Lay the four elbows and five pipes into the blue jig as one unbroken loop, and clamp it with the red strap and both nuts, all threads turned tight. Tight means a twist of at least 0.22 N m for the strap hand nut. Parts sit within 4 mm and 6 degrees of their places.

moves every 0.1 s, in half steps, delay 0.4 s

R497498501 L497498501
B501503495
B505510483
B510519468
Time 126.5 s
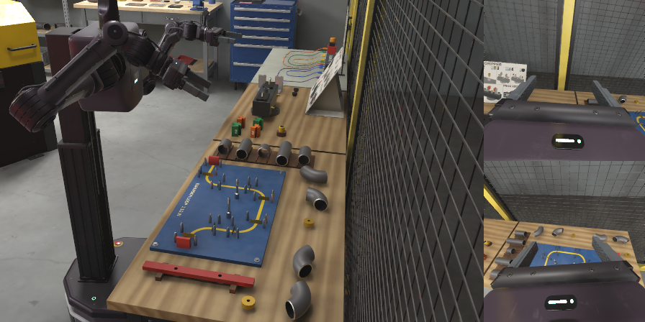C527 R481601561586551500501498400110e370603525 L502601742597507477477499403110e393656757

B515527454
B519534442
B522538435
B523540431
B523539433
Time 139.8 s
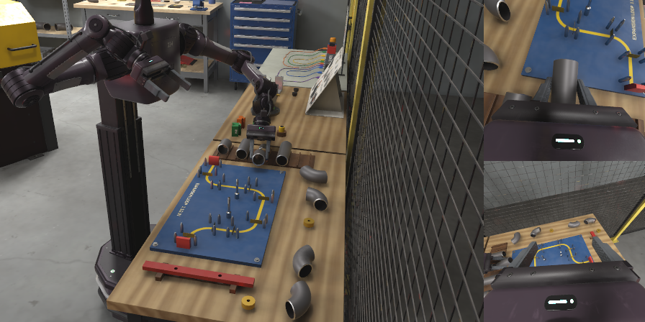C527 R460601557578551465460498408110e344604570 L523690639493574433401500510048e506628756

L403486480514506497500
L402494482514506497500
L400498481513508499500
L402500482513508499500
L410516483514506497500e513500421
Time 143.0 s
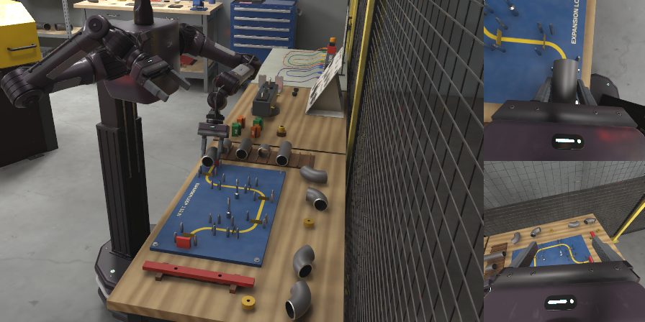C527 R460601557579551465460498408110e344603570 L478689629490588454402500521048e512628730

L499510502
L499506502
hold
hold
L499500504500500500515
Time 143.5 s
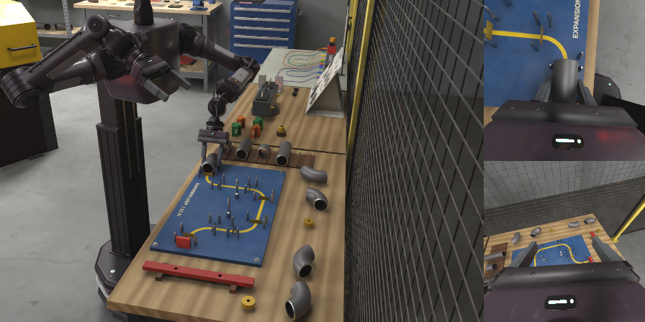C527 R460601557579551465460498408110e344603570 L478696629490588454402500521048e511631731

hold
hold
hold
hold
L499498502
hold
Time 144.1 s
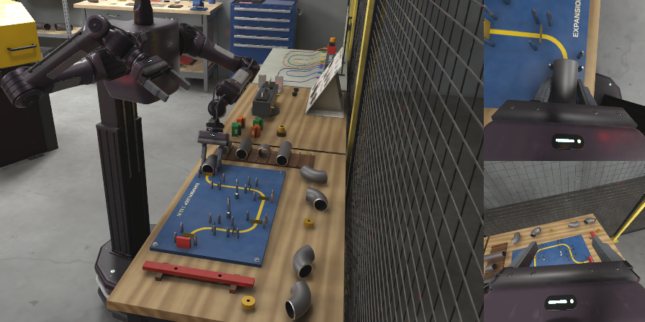C527 R460601557579551465460498408110e344603570 L477697629490588454402500521051e511631731

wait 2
R514504514499492502461 L499482502
R530510529500484504500 L500462504
R546516541499474508500 L504434506500498500500
R560520551498466510500 L511416511498496499500
R565524555500464511500 L527412523496492499500
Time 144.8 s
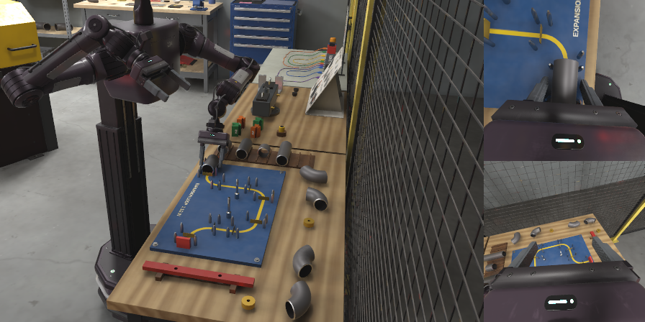C527 R460601557579551465460498408110e344603570 L477697629490588454402500521063e511631731

R563526559500466511500 L547418539494488500500
R560526562498464510500 L562432551493484502500
R557528563498464510500 L570446559491482501500
R557530563499464508500 L574458563489480500500
R555532564501464509500 L578468564489478500500
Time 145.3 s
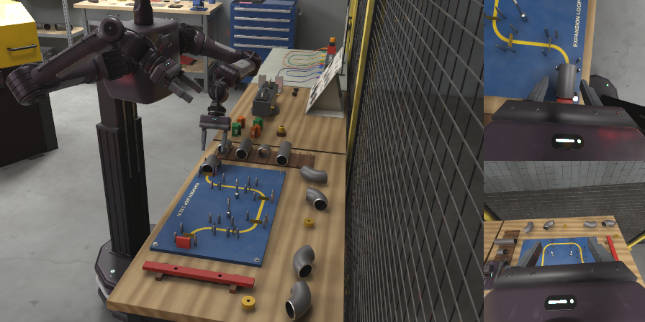C527 R474606567581557485484496401085e353599562 L481679631492588452402501517063e514623733

R551538567501464509500 L580472565489478500500
R550540571500464506500e575494484 L581472563490478498500
R546544575500464506500e577492489 L580472565490478498500
R543546577500464506500 L580470565490478498500
R540550580500464506500 L582470566490478498500
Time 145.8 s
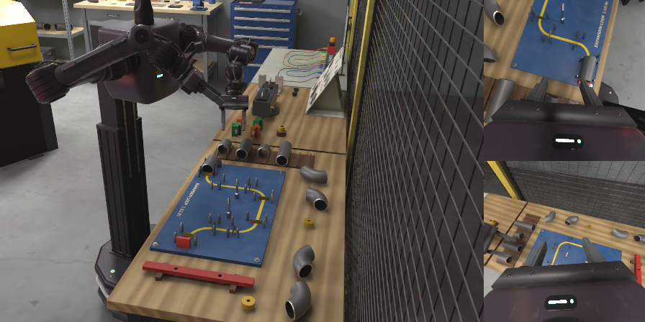C527 R491615583575565512519496402071e372595554 L501665647501583444400501499063e509615758

R535554582500464506500 L582472566490478498500
R532556585500464504500 L582472566489478496500
R527556587501464503500 L580470565489478496500
R519558589501464503500 L580470565491478496500
R517560590501464503500 L580472565491478496500
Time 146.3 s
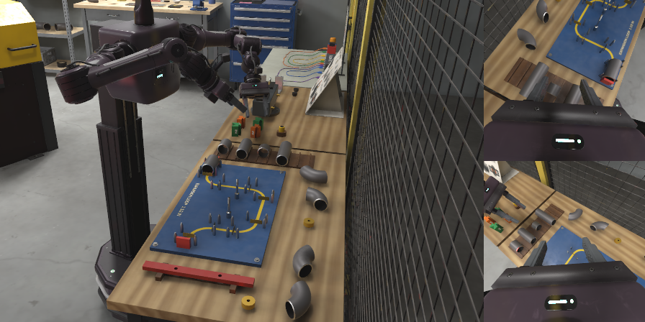C527 R505630606560570538555498416071e398594551 L526657666516577438403501476063e494606782

R512560590502466501500 L580470565490478494500
R505562592502466501500e577518529 L578470564491478495500
R499560592503466499500 L567474555493482497500
R495558590503466499500 L552480543493486497500
R490562588503466499500 L534488528495490496500
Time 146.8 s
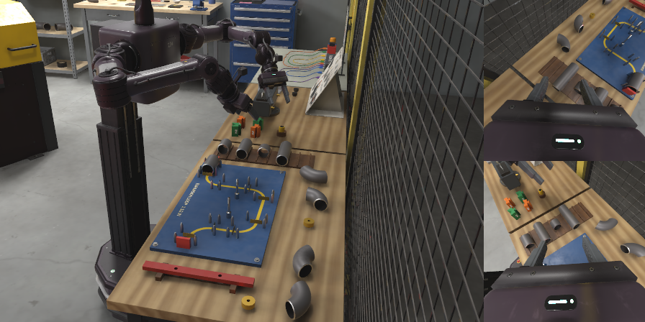C527 R512644628543572555578501437071e416598554 L547650682530571436409501458063e485601789

R488562587501468496500 L518490515499494497500
R487564585501470496500 L506494507500496500500
R488568577503472497500
R489570551503480497500
R492564527501490498500
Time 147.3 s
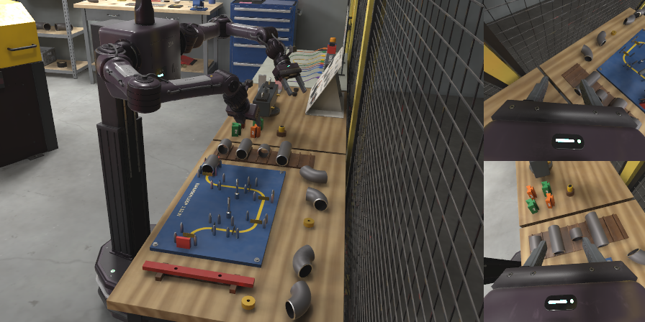C527 R513662653523570567594502466071e435605563 L564644695542565436416500445063e480598792

R495546509
R496526500
R497512497
R498504499
hold
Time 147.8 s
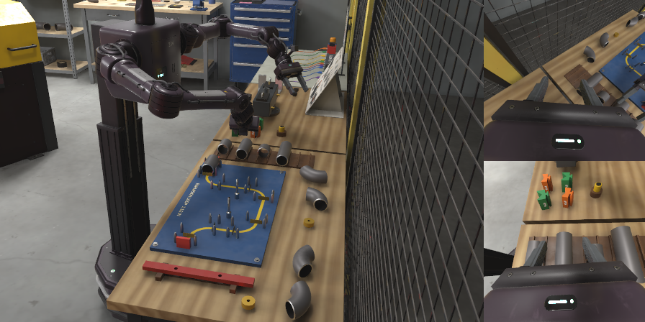C527 R511681671509569572599500487071e447613574 L566644696543565437417500444063e480598792

hold
hold
hold
hold
R496496499 L497498497
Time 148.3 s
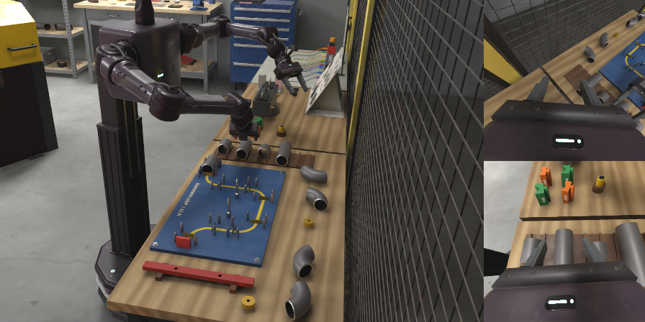C527 R511685671509569572599500487071e447615575 L565644696543565437417500444063e480598792

R494496498 L495498496
hold
L496496499
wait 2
R494516498500506500500
R492534499501512498500
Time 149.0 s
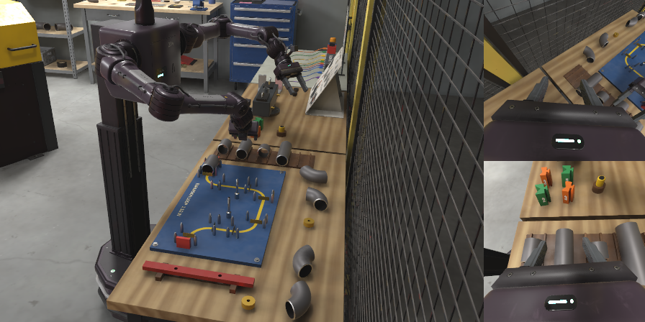C527 R511684671509569572599500487071e447615575 L565644696543565437417500444063e481598792

R492544499501510498500
R494546498500506500460
R496540499500504500460
R496526499500502500460
R496512499
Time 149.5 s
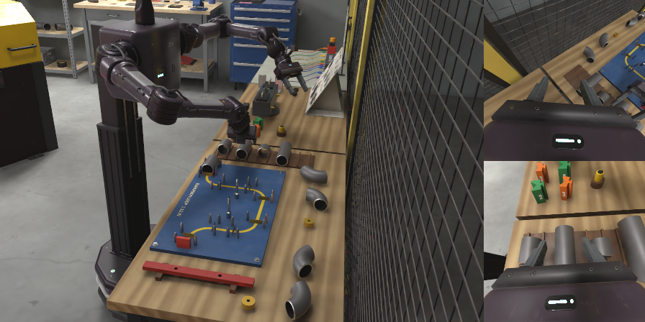C527 R510691671514569571598500482071e445619574 L565643696543565437417500444063e481598792

R498502499500500500460
R496500500500500500490
R496500500500500500490
R496500500500500500490
hold
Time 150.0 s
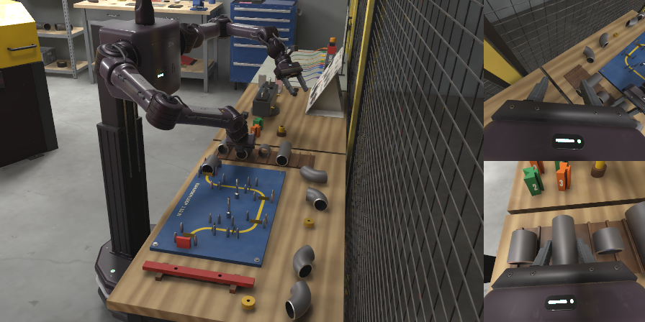C527 R510697670515569571598500480048e445622575 L565643696543565437417500444063e481598792

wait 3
R496482500
R496460499
R499428497501502498500
R497406490501506498500
R496406473503516499500
R495422457502528501500
R494446448500534500500
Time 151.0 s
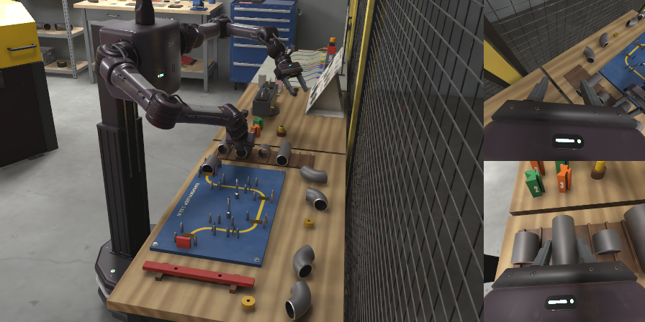C527 R510694670515569571598500480048e444620575 L565644696543565437417500444063e481598792

R495466445501534498500
R495482445502536501500
R494490444502536501500
R494494442501536498500
R494498442500536500500
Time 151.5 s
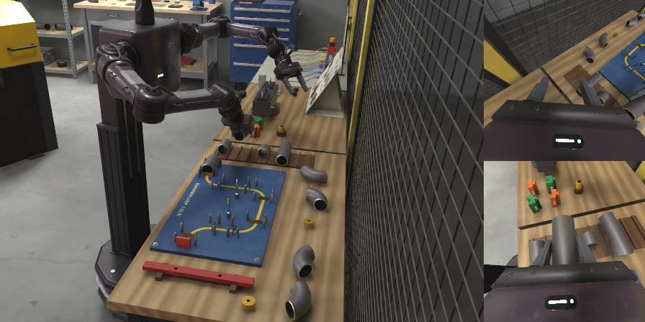C527 R509673662528569566592500461048e435613564 L565643696543565437417500444063e481598792

R494498442500536500500e458494482
R492496443500536500500e459494484
R490496443500536500500e460496487
R492496441501536498500e461498489
R492498441501536498500e463498490
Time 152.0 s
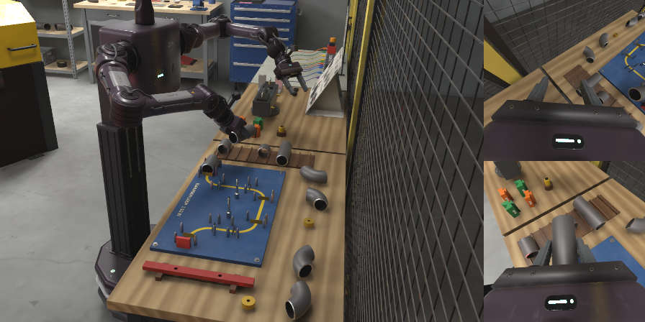C527 R508671646549569553573500432048e420613557 L565643696543565437417500444063e481598792

R491498441500536500500
R491498441500536500500
R491496441500536500500
R491498441500536500500
R489498440501536498500
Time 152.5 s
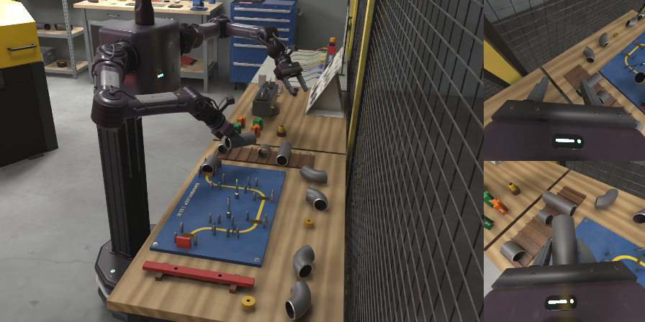C527 R506671631565569533545500411048e409612553 L565644696543565437417500444063e481598792

R489500440501536498500
R489504440500536500500
R488514442498536499500
R489524444498534499500
R492542460500524500500
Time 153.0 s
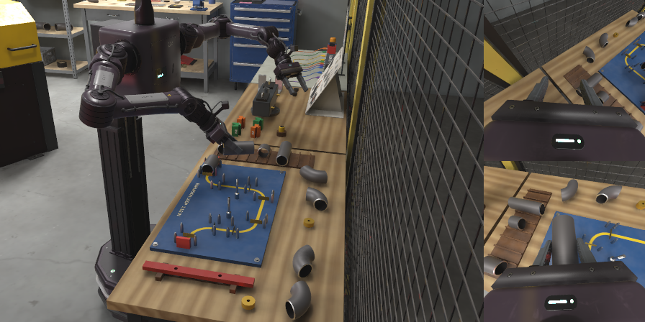C527 R504671612572569506509500400048e400611552 L565643696543565437417500444063e481598792

R495554481500512500500e503514503
R493544495
R496524499
R497510501
hold
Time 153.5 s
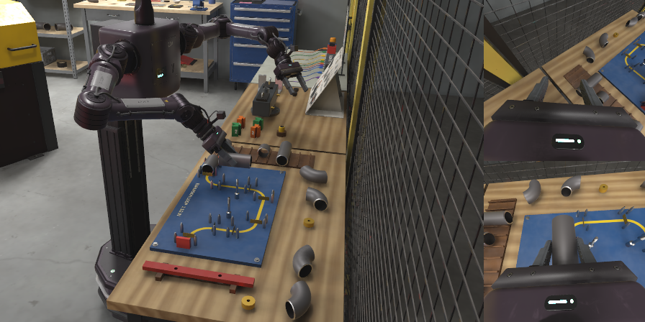C527 R502679599571569486480500402048e399614552 L565643696543565437417500444063e481598792

hold
hold
hold
hold
R497498501
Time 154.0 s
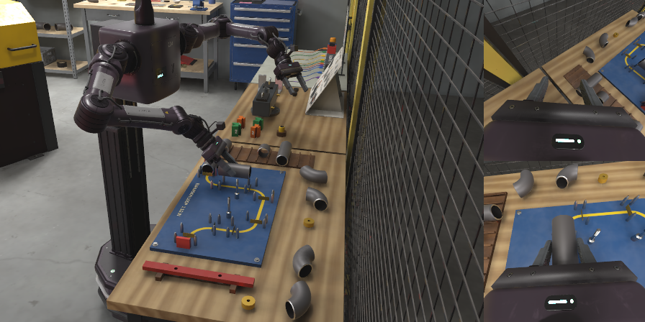C527 R502685599571569485480500402048e399615553 L565643696543565437417500444063e481598792

hold
hold
R497496501
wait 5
R496500499501502498500
R494504498
R494514498
R496522500501500498500
R497526501
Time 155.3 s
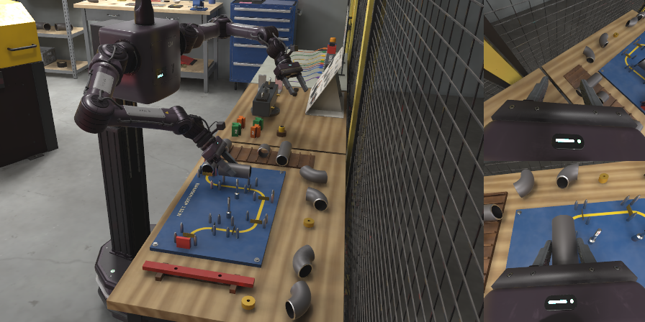C527 R502685599571569485480500402048e399615553 L565643696543565437417500444063e481598792

R498522499
R496520500
R496516500
R496514499
R497512501
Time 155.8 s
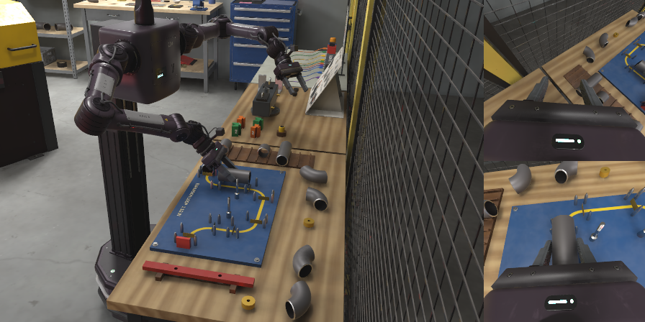C527 R502691599571569485479500402048e399617553 L565643696543565437417500444063e481598792

R497506501
hold
hold
R498500499498500499515
hold
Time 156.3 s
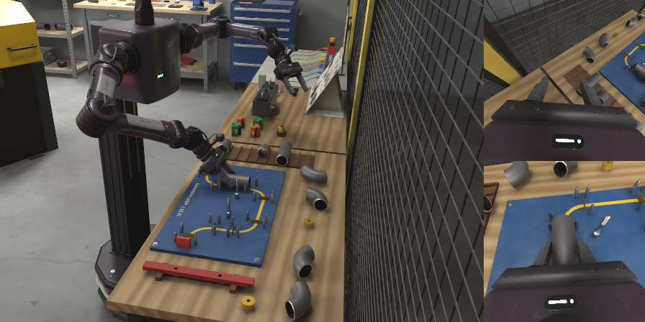C527 R502696599571569485479500402048e400619554 L565643696543565437417500444063e481598792

R496498500
hold
hold
R498500499
hold
hold
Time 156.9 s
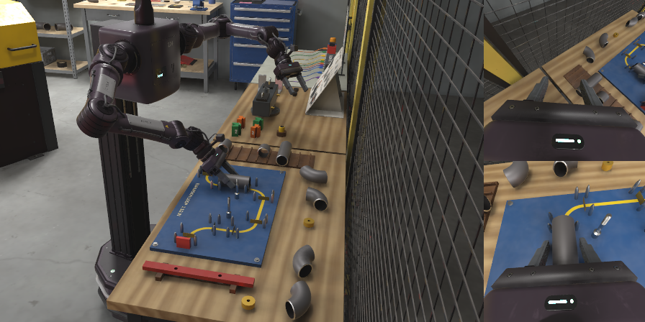C527 R502696599571568484479500402063e400619554 L565643696543565437417500444063e481598792

R498480499
R497458501
R497430507500496500500
R496410516502490501508
R495418536502478501500
R492438555499468502500e508472495
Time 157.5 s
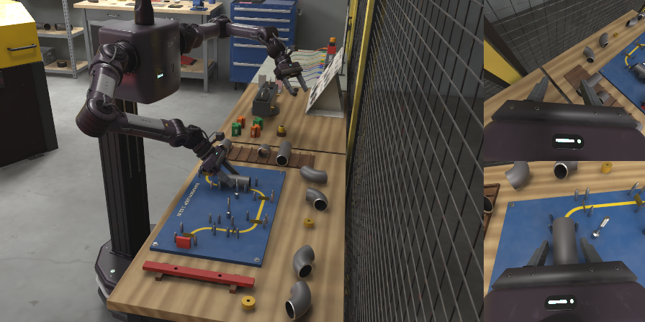C527 R502692599571568484479500402063e399618553 L565644696543565437417500444063e481598792

R493462564499464502500
R494480566499462502500
R492490565499462502500
R490494565501462503500
R489498567502462501500
